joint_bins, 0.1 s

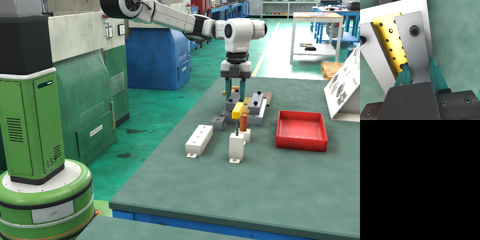R joints -64 73 92 113 -74 -95 40, 715 38 58, 0 0 -100, -100 -2 0, 35. Torso joints 394. Base. Camera 911 -1237 398, -28 91 -31, 96 29 -1

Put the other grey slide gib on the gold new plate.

128 128 128 128 128 128 128 1 128 128 128 128
